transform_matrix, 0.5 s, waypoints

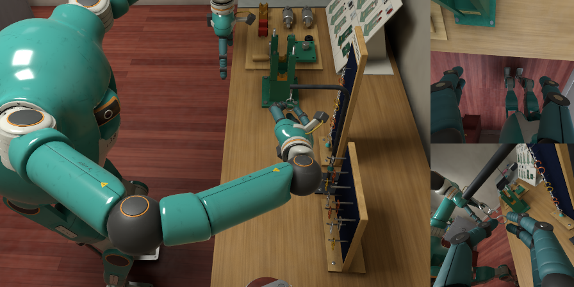R 594 -69 279, -4 97 -25, 76 -13 -63, 13, tips 0 -16 145, 12 15 147, -12 14 146. L 434 200 229, 0 0 -100, 0 -100 0, 126, tips 0 75 145, 12 -74 147, -12 -74 147. Base. Camera 514 -759 940, -9 66 -74, 100 7 -6
right matrix: 0.647 0.762 -0.035 0.594 0.210 -0.134 0.969 -0.069 0.733 -0.634 -0.246 0.279; gripper: 0.013; thumb: 0.000 -0.016 0.145; index: 0.012 0.015 0.147; middle: -0.012 0.014 0.146
left matrix: 1.000 0.000 0.000 0.434 0.000 -1.000 0.000 0.200 0.000 0.000 -1.000 0.229; gripper: 0.126; thumb: 0.000 0.075 0.145; index: 0.012 -0.074 0.147; middle: -0.012 -0.074 0.147
base: 0.000 0.000 0.000

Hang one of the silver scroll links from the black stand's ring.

right gripper: 0.020; thumb: 0.000 -0.020 0.145; index: 0.012 0.019 0.147; middle: -0.012 0.018 0.146
